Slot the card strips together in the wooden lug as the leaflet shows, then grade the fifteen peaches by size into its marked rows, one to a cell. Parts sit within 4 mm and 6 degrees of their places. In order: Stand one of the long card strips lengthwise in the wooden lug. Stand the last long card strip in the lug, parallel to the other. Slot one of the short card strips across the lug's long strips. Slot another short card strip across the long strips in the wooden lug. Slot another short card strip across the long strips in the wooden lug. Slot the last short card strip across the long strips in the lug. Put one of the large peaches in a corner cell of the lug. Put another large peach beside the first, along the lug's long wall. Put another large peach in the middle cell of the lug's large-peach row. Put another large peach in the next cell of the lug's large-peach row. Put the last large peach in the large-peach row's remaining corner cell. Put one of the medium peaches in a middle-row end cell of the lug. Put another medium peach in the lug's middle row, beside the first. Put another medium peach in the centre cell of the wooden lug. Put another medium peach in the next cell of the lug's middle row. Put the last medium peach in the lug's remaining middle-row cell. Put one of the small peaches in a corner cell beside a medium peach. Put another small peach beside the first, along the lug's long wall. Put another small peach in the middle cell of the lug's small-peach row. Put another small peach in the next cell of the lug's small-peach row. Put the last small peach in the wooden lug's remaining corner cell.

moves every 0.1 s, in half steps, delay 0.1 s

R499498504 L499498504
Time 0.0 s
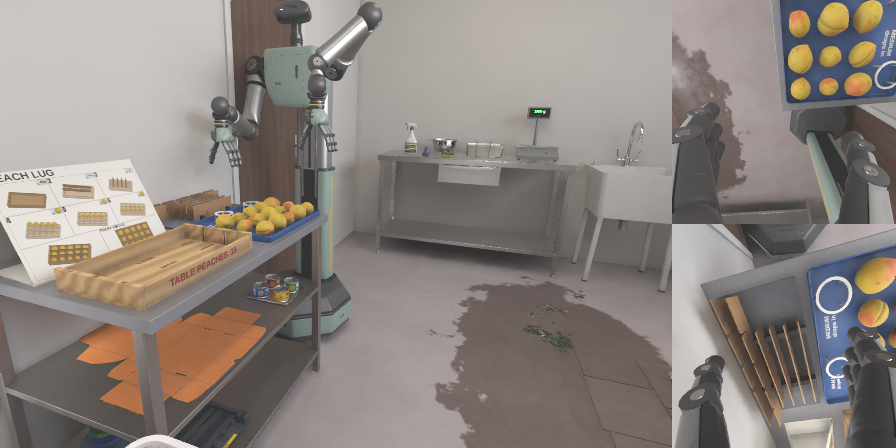C516 R381551675500600500587500450126t500425645i523574647m500574647r477574647e391522761 L482532644500600499414500551126t500576645i523426647m500426647r477426647e533407668

R499500504t500503500i500496500m500496500r500496500
R499502502t500507500i500493500m500493500r500493500
Rt500510500i500490500m500490500r500490500
Rt500511500i500490500m500490500r500490500
Rt500509499i500490499m500490499r500490499
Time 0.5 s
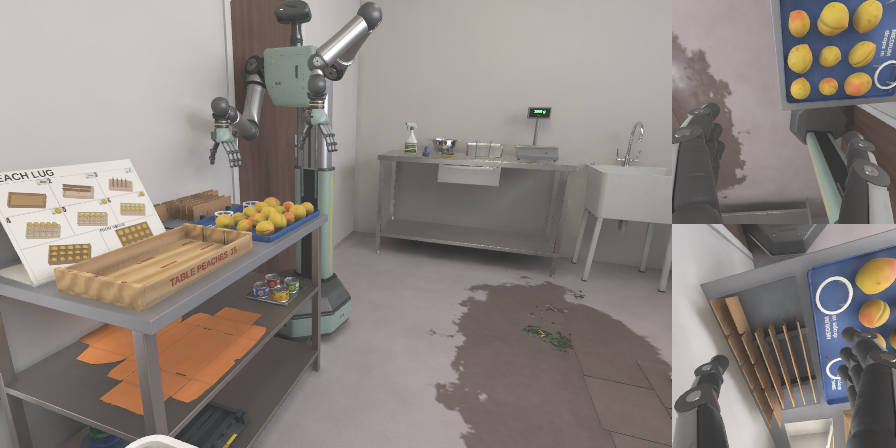C516 R381551675500600500587500450114t500433646i523565647m500565647r477565647e391522761 L482532644500600500414500551126t500576645i523426647m500426647r477426647e533407668

Rt500507499i500490499m500490499r500490499
Rt500506500i500489500m500489500r500489500
Rt500506500i500489500m500489500r500489500
R499498504t500507500i500489500m500489500r500489500
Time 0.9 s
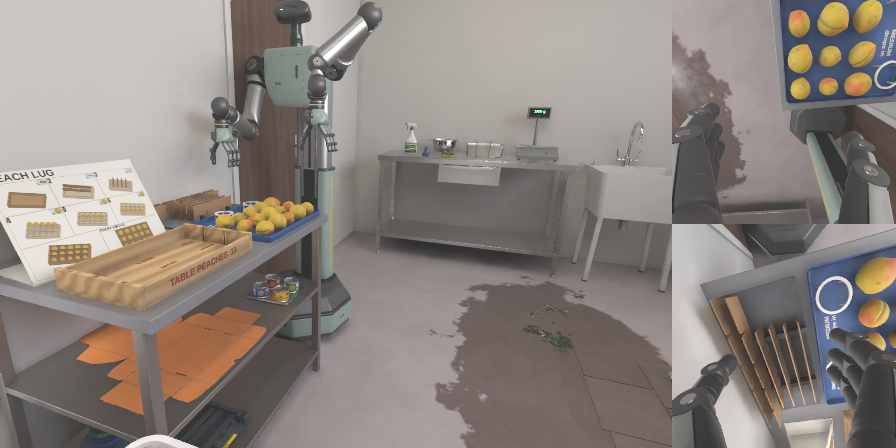C516 R381551675500600500587500450096t500440645i523554646m500554646r477554646e391522761 L482532644500600500414500551126t500576645i523426647m500426647r477426647e533407668

R498498506t500508500i500488500m500488500r500488500
Rt500509500i500488500m500488500r500488500
Rt500510500i500488500m500488500r500488500
R499498504t500510500i500488500m500488500r500488500
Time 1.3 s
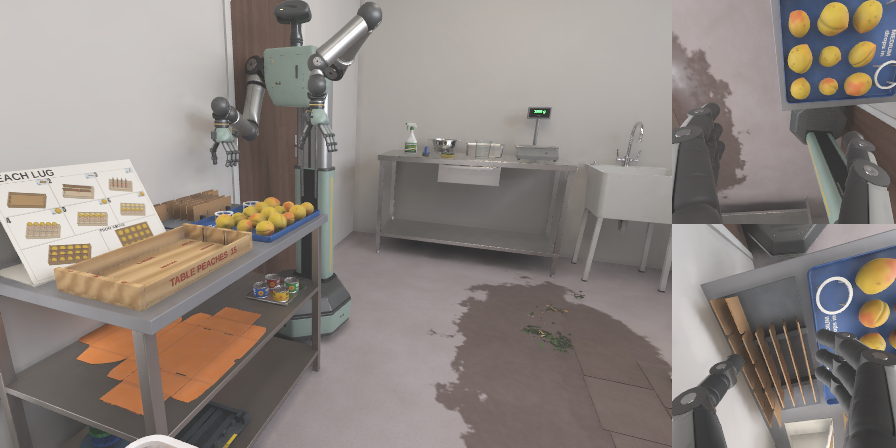C516 R381551675500600500587500450072t500449645i523538647m500538647r477538647e391523761 L482532644500600500414500551126t500576645i523426647m500426647r477426647e533407668

Rt500510500i500488500m500488500r500488500
Rt500510500i500488500m500488500r500488500
Rt500510500i500488500m500488500r500488500
Rt500511500i500488500m500488500r500488500
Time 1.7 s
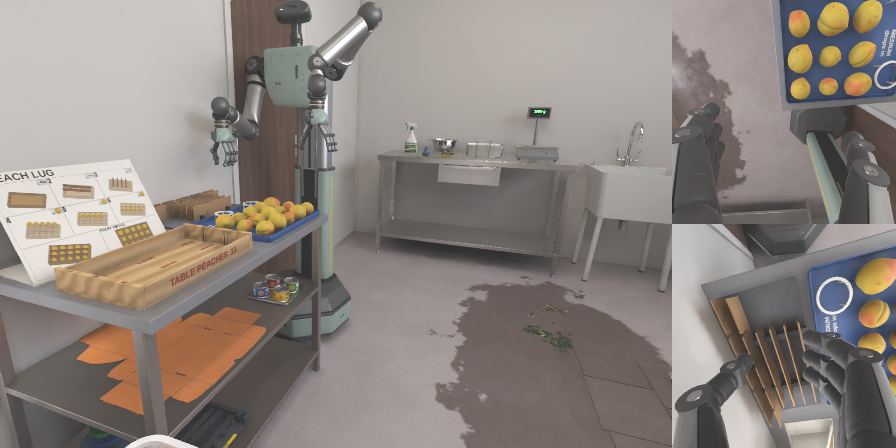C516 R381551675500600500587500450047t500460645i523524647m500524647r477524647e391523761 L482532644500600500414500551126t500576645i523426647m500426647r477426647e533407668

Rt500512500i500490500m500490500r500490500
Rt500513500i500495500m500495500r500495500
Rt500513500i500496500m500496500r500496500
Rt500513499
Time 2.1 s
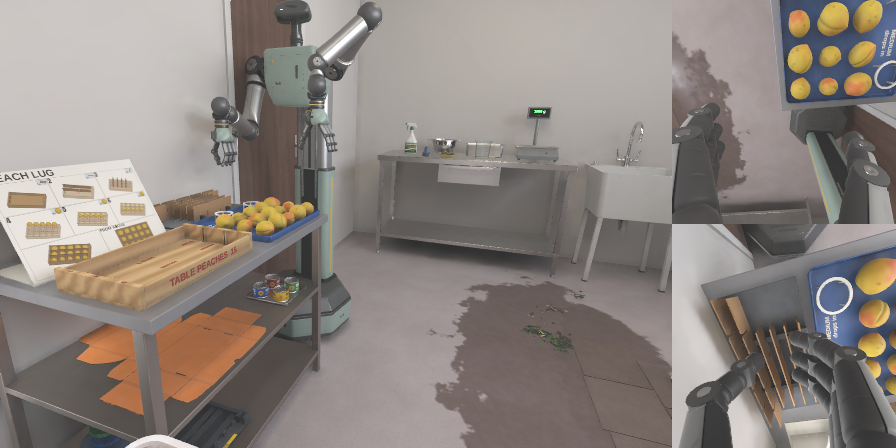C516 R381551675500600500587500450026t500471646i523514647m500514647r477514647e391523761 L482532644500600500414500551126t500576645i523426647m500426647r477426647e533407668

Rt500507500i500499500m500499500r500499500
Rt500508497i500495498m500495498r500495498
Rt500502500i500499500m500499500r500499500
Rt500504500 B500503501
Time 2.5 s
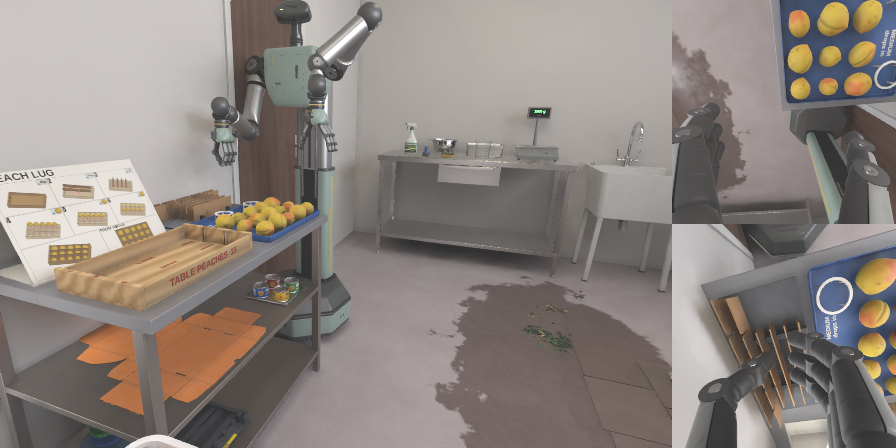C516 R381551675500600500587500450011t500483644i523511646m500511646r477511646e391523761 L482532644500600500414500551126t500576645i523426647m500426647r477426647e533407668

Rt500505499i500498500m500498500r500498500 B500509502
Rt500512495i500494498m500494498r500494498 B501515502
Rt500501500i500501500m500501500r500501500 B501520503
B501525505
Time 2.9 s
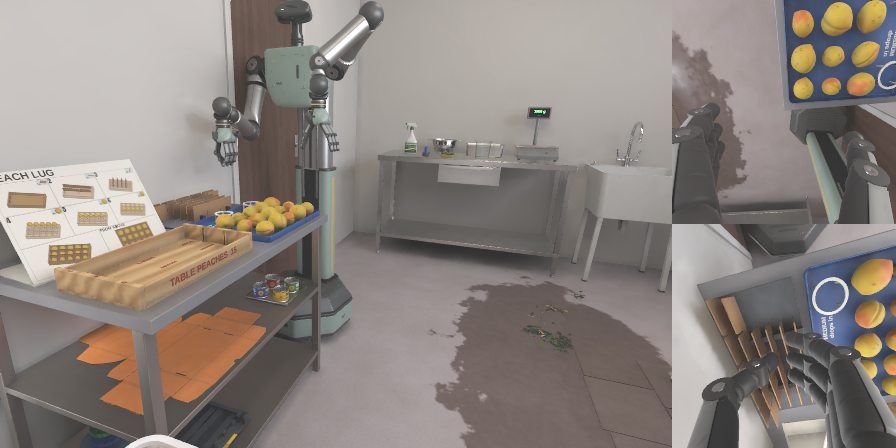C516 R383551674501600500587499450004t500487643i523509646m500509646r477509646e394523759 L485531643500600499414501550126t500576645i523426647m500426647r477426647e536407666

B501531506
B501536507
Rt500499501 B501540507
B501544508
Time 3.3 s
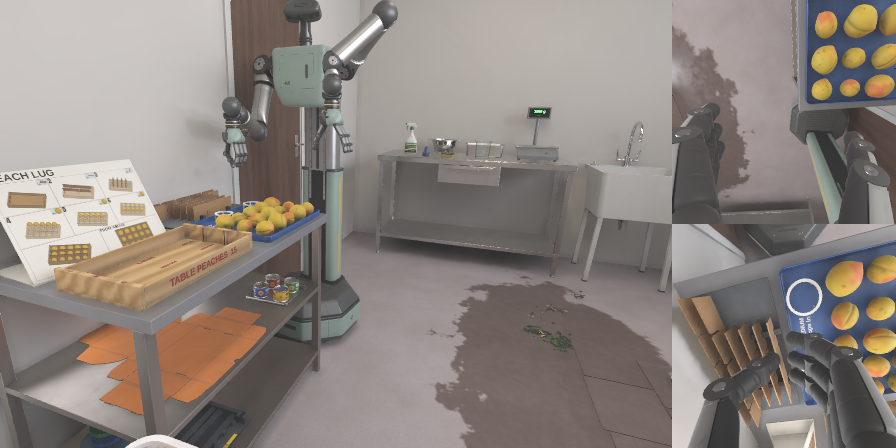C516 R399551664500600500588499452008t500486644i523512646m500512646r477512646e410523748 L502532635500600500413500548126t500576645i523426647m500426647r477426647e554407659

B502549509
B502552510
B502556510
B502557510
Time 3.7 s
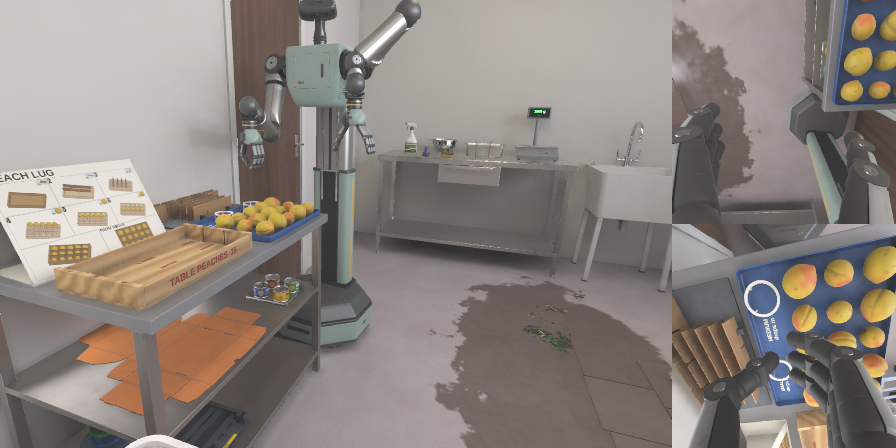C516 R421551650500600500589500455008t500486645i523512646m500512646r477512646e430523735 L525532624500600499411500546126t500576645i523426647m500426647r477426647e577407649

B502560511
B501563512
B501564512
B502564512
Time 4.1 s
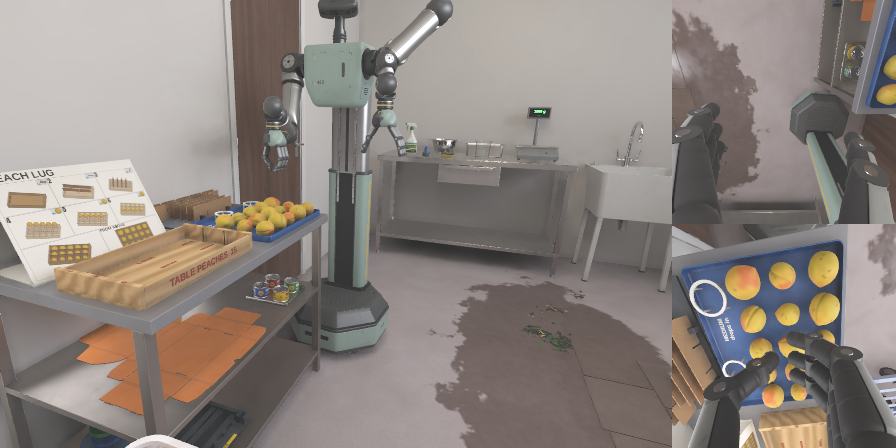C516 R445551637500600500590499457008t500486645i523512646m500512646r477512646e449523723 L549532614500600500410500543126t500576645i523426647m500426647r477426647e598407642

B502564512
B502564512
B502564512
B502563511
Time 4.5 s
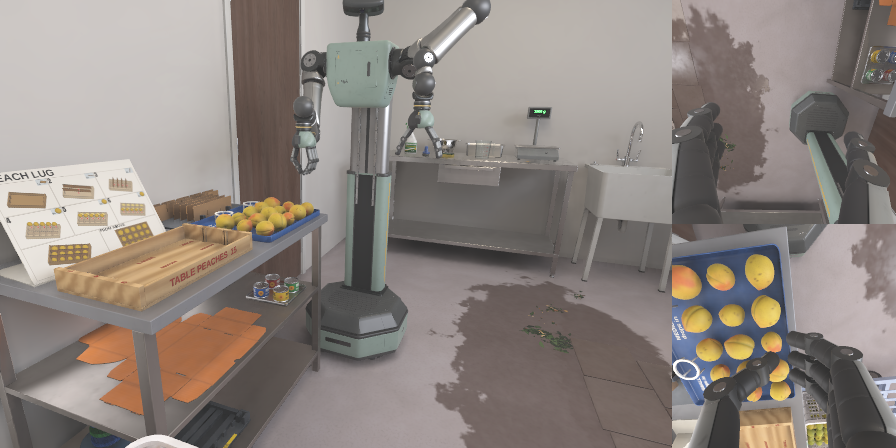C516 R479551620500600500592500461008t500486645i523512646m500512646r477512646e482523704 L584532601500600500408500539126t500576645i523426647m500426647r477426647e635407630

L501498502 B502560511
B502558511
B502555510
B502552509
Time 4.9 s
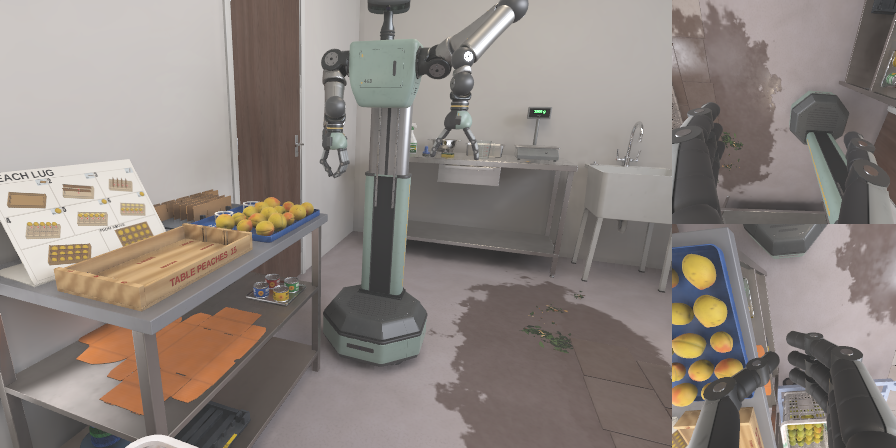C516 R504551608500600500593500464008t500486645i523512646m500512646r477512646e501523695 L610532593500600500407500537126t500576645i523426647m500426647r477426647e655407624

B501548509
B501545509
B501540508
B501536506
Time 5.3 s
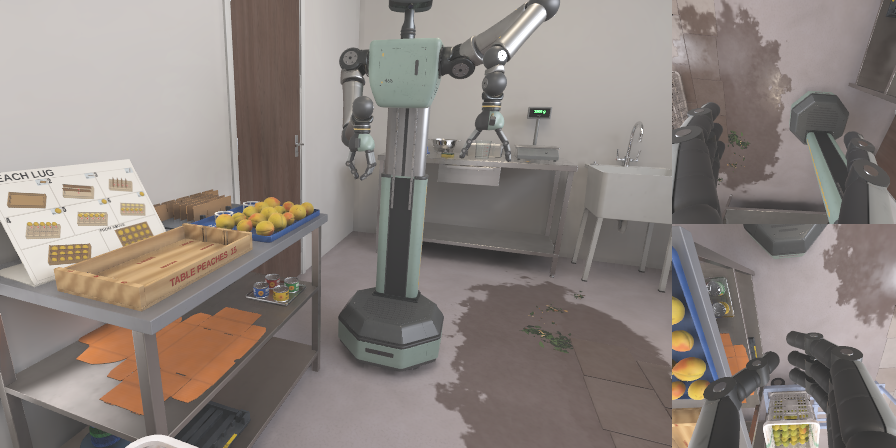C516 R527551598500600500594500467008t500486645i523512646m500512646r477512646e522523684 L633532585500600500406500534126t500576645i523426647m500426647r477426647e678407618

B501531505
B501526505
B501520504
B501515503
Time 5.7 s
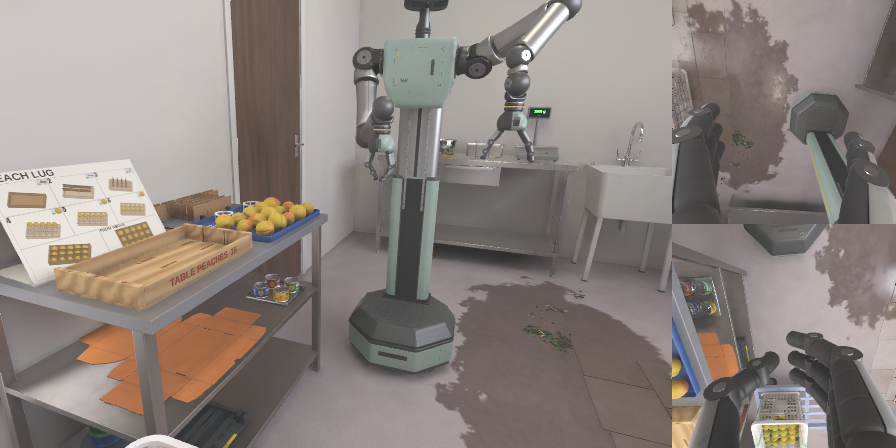C516 R543551592500600500595500468008t500486645i523512646m500512646r477512646e536523678 L649532581500600500405500532126t500576645i523426647m500426647r477426647e693407614

B501509502
hold
B502501499
B506501498
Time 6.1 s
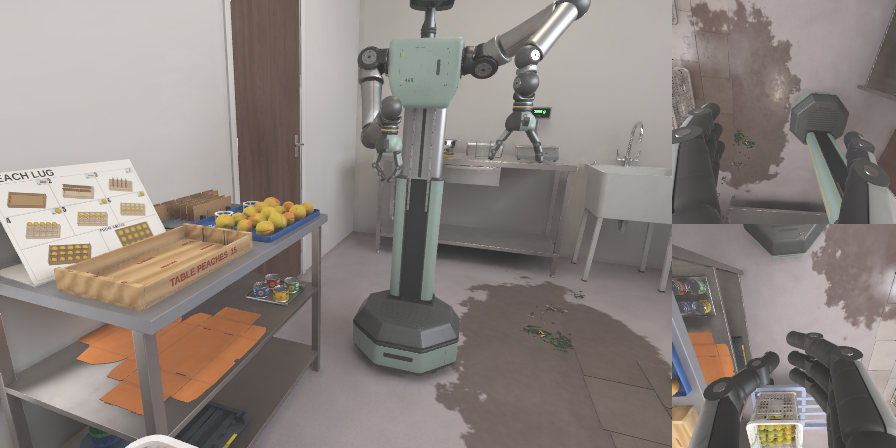C516 R548551589500600500595500469008t500486645i523512646m500512646r477512646e540523676 L654532580500600500405500532126t500576645i523426647m500426647r477426647e698407613

B511501497
B515501496
B519502495
B523503494
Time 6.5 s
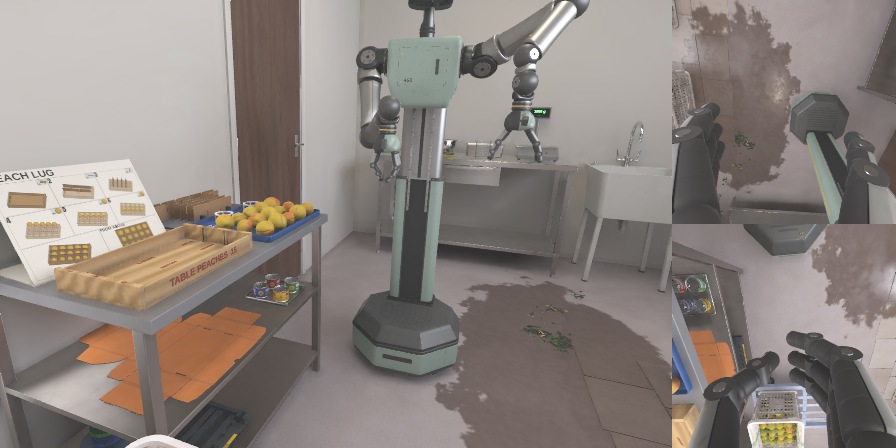C516 R545551586500600500595500468008t500486645i523512646m500512646r477512646e539522672 L651531576500600499406500533126t500576645i523426647m500426647r477426647e696407608

B527503493
B532503492
B535503492
B538504491
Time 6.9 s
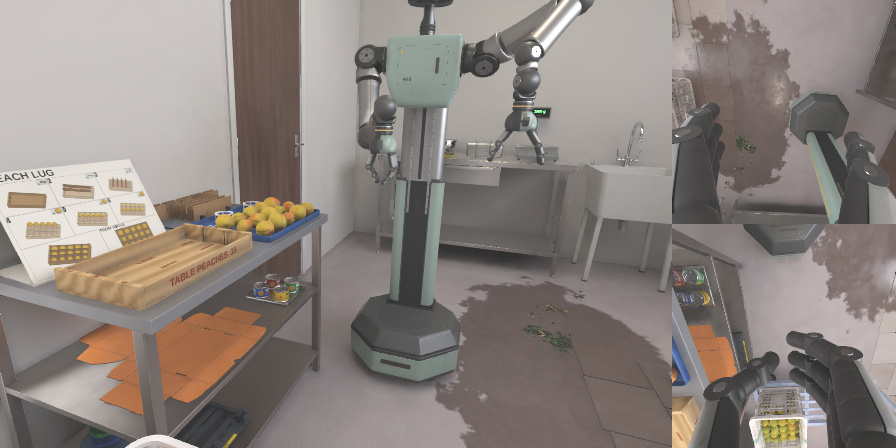C516 R539551574500600500594500466008t500486645i523512646m500512646r477512646e534523658 L645532561500600499406500535126t500576645i523426647m500426647r477426647e689407590

B542504489
B545504488
B547505488
B549505488
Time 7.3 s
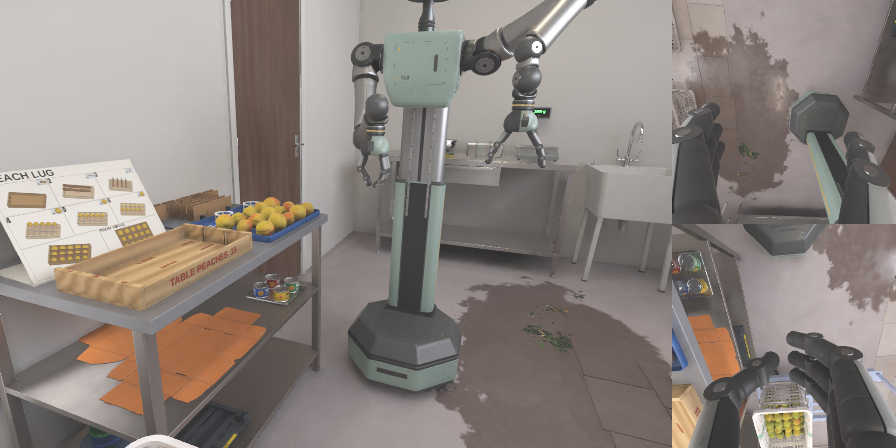C516 R530551557500600500593500463008t500486645i523512646m500512646r477512646e528523642 L636532541500600500408500538126t500576645i523426647m500426647r477426647e681407568

B552505487
B554505487
B556505486
B557505486
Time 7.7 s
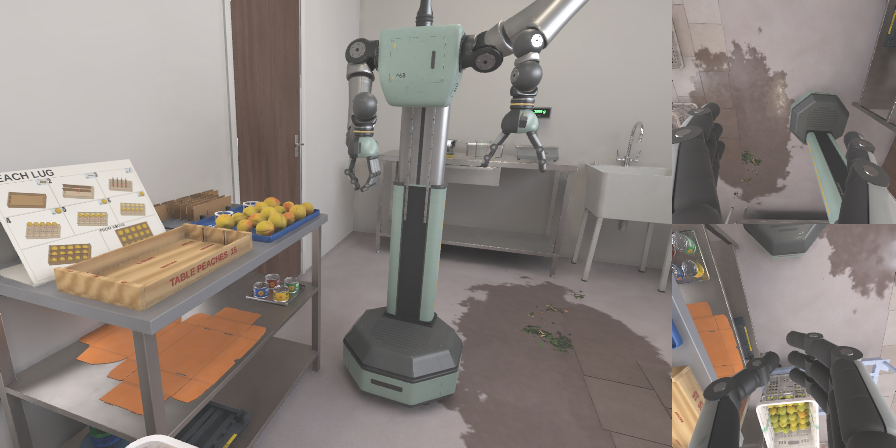C516 R519551538500600500591500459008t500486645i523512646m500512646r477512646e519523622 L623532517500600499409500542126t500576645i523426647m500426647r477426647e669407542

B557505485
B558505485
B559506485
B558506486
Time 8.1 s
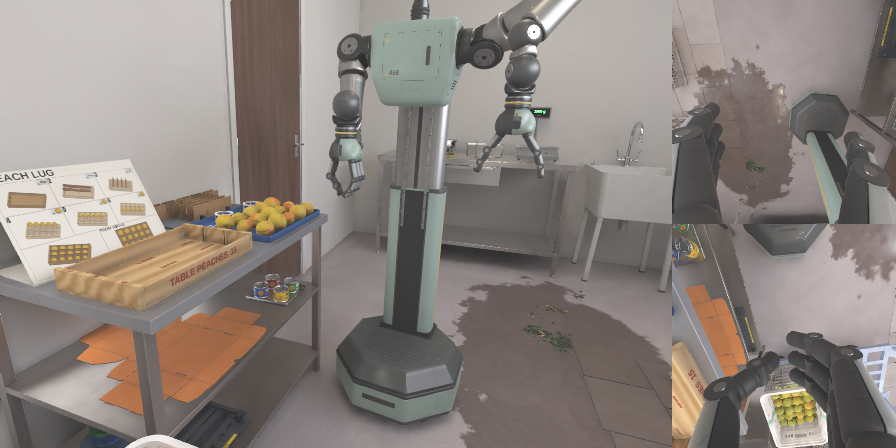C516 R505551517500600500589500455008t500486645i523512646m500512646r477512646e509523600 L608532491500600500411500546126t500576645i523426647m500426647r477426647e655407514

B558505486
B557505486
B556505486
B554505486
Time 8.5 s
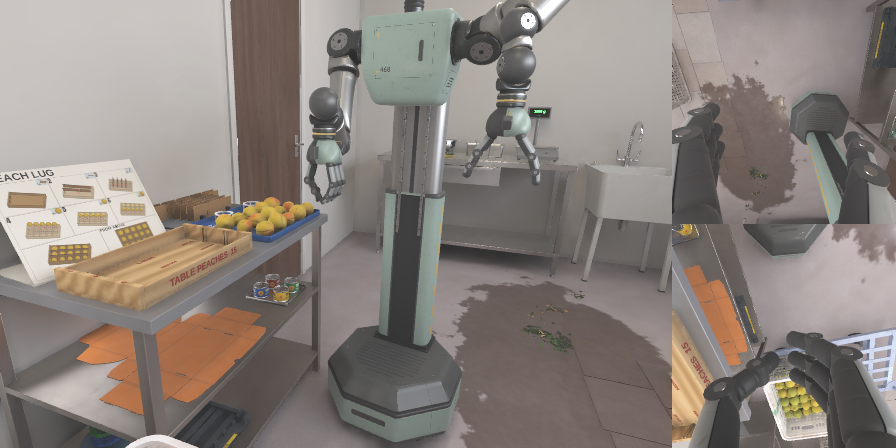C516 R490551496500600500587500451008t500486645i523512646m500512646r477512646e498523580 L592532466500600500413500550126t500576645i523426647m500426647r477426647e640407487

B553505486
B551505487
B549505488
B546505488
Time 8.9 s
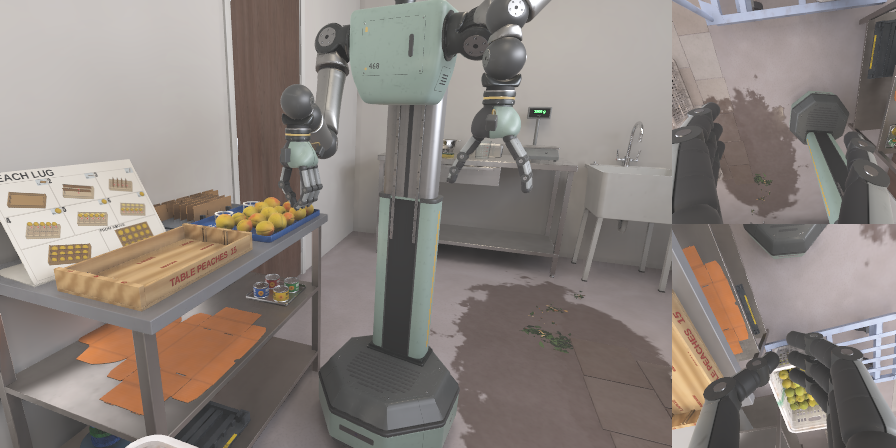C516 R477551480500600500585500448008t500486645i523512646m500512646r477512646e490523566 L578532446500600500415500553126t500576645i523426647m500426647r477426647e629407469

B543504489
B541504490
B538504491
B533503491
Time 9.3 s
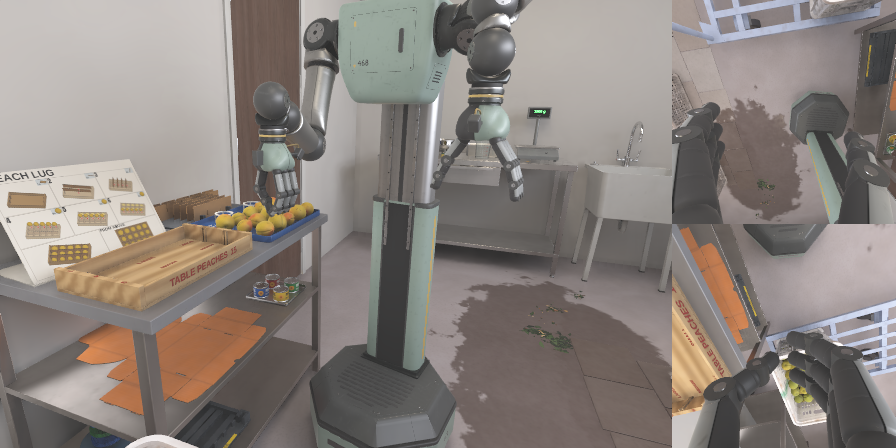C516 R464551464500600500583500445008t500486645i523512646m500512646r477512646e479523548 L563532426500600500417500556126t500576645i523426647m500426647r477426647e614407445

B530502492
B526502494
B521503495
B517502495
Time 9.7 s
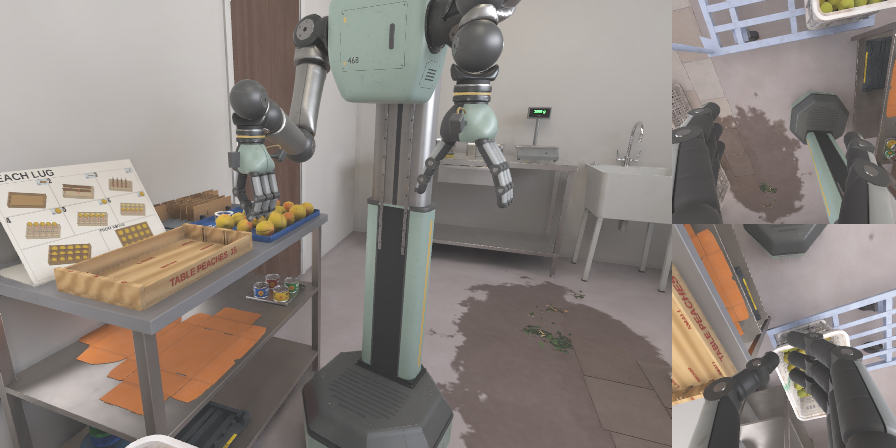C516 R456551455500600500582500443008t500486645i523512646m500512646r477512646e473523541 L554532416500600500418500558126t500576645i523426647m500426647r477426647e607407435

B514501496
B509501498
B505501499
hold
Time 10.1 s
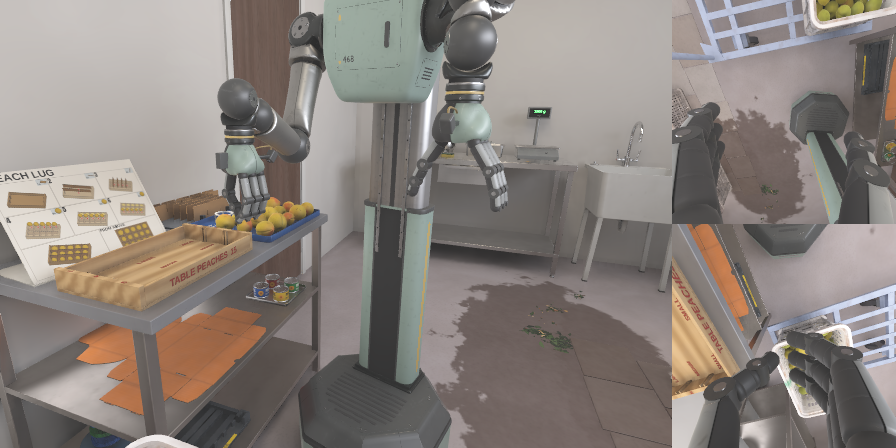C516 R451551451500600500581500442008t500486645i523512646m500512646r477512646e470523536 L550532410500600500419500559126t500576645i523426647m500426647r477426647e602407429

hold
hold
hold
hold
